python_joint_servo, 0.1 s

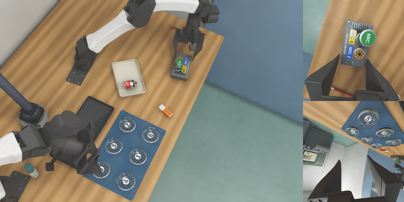R joints 51 -23 129 26 117 -5, 313 -112 155, 76 24 -60, -53 76 -37, 75. L joints -35 51 51 84 77 60, 454 482 47, 3 -25 -97, -100 -10 0, 75. Camera 492 -367 1147, -8 47 -88, 94 33 9
right.servo_j([0.896, -0.402, 2.251, 0.460, 2.036, -0.094])
right.gripper.move(0.075)
left.servo_j([-0.607, 0.898, 0.896, 1.473, 1.343, 1.045])
left.gripper.move(0.075)

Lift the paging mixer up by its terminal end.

left.servo_j([-0.609, 0.895, 0.945, 1.428, 1.349, 1.047])
